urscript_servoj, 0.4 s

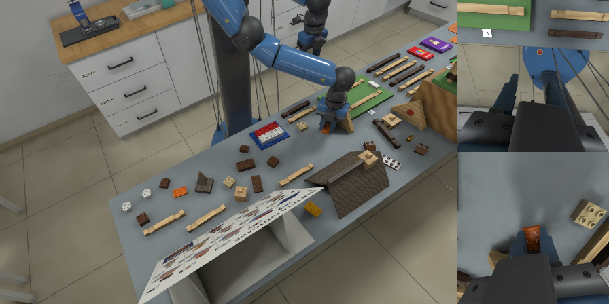R joints -50 28 46 0 -74 102, 400 162 18, 0 0 -100, -79 -61 0, 25. L joints -2 -46 139 0 -94 2, 165 213 151, 0 0 -100, 0 -100 0, 50. Torso joints 747. Base. Camera 864 -355 750, -58 15 -80, 39 92 -11
servoj([-0.8669, 0.4818, 0.8037, 0.0025, -1.2841, 1.7752]) # right
rq_move(187) # right
servoj([-0.0282, -0.7980, 2.4313, 0.0011, -1.6344, 0.0299]) # left
rq_move(120) # left
set_torso([0.747])
set_base([0.000, 0.000, 0.0000])

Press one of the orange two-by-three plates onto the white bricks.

servoj([-0.8661, 0.4524, 0.8892, 0.0025, -1.3398, 1.7571]) # right
rq_move(255) # right
servoj([-0.0312, -0.7988, 2.4319, 0.0009, -1.6338, 0.0329]) # left
set_base([0.000, 0.000, 0.0001])
